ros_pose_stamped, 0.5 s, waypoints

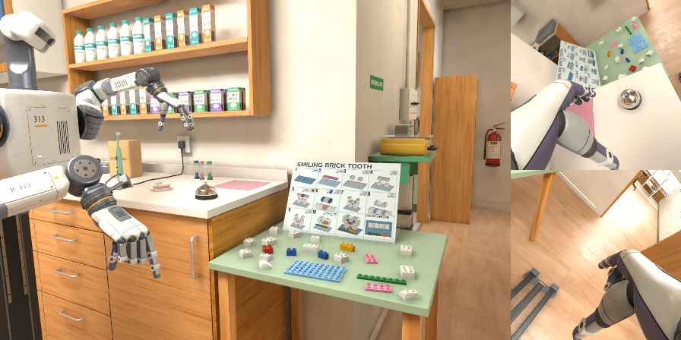R 509 -240 142, 0 0 -100, 98 -17 0, 72, tips 15 -12 123, 15 105 124, 6 44 74, -10 40 66, -22 39 60. L 309 414 421, 0 0 -100, -100 0 0, 96, tips 15 12 123, 21 -106 124, 4 -106 125, -13 -107 122, -28 -104 102. Base. Camera 939 -912 447, -23 96 -14, 97 23 -3
right_pose: {position: {x: 0.5095, y: -0.2405, z: 0.1420}, orientation: {x: 0.766, y: 0.643, z: -0.001, w: 0.000}}
right_gripper: {position: 0.0719}
right_thumb: {thumb_x: 0.0151, thumb_y: -0.0123, thumb_z: 0.1230}
right_index: {index_x: 0.0152, index_y: 0.1054, index_z: 0.1237}
right_middle: {middle_x: 0.0062, middle_y: 0.0437, middle_z: 0.0743}
right_ring: {ring_x: -0.0100, ring_y: 0.0399, ring_z: 0.0661}
right_little: {little_x: -0.0216, little_y: 0.0387, little_z: 0.0599}
left_pose: {position: {x: 0.3087, y: 0.4138, z: 0.4212}, orientation: {x: -0.707, y: 0.707, z: -0.001, w: 0.002}}
left_gripper: {position: 0.0960}
left_thumb: {thumb_x: 0.0150, thumb_y: 0.0120, thumb_z: 0.1231}
left_index: {index_x: 0.0211, index_y: -0.1056, index_z: 0.1242}
left_middle: {middle_x: 0.0040, middle_y: -0.1062, middle_z: 0.1253}
left_ring: {ring_x: -0.0126, ring_y: -0.1069, ring_z: 0.1215}
left_little: {little_x: -0.0282, little_y: -0.1044, little_z: 0.1022}
base: {forward: 0.0000, left: 0.0000, turn_left: 0.000}

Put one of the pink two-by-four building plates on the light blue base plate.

right_pose: {position: {x: 0.5101, y: -0.2402, z: 0.1416}, orientation: {x: 0.764, y: 0.645, z: 0.003, w: 0.001}}
right_gripper: {position: 0.0718}
right_thumb: {thumb_x: 0.0149, thumb_y: -0.0120, thumb_z: 0.1231}
right_index: {index_x: 0.0155, index_y: 0.1057, index_z: 0.1242}
right_middle: {middle_x: 0.0062, middle_y: 0.0436, middle_z: 0.0747}
right_ring: {ring_x: -0.0106, ring_y: 0.0400, ring_z: 0.0669}
right_little: {little_x: -0.0214, little_y: 0.0387, little_z: 0.0598}
left_pose: {position: {x: 0.3097, y: 0.4142, z: 0.4202}, orientation: {x: -0.707, y: 0.707, z: 0.000, w: 0.001}}
base: {forward: 0.1376, left: -0.0424, turn_left: 0.250}
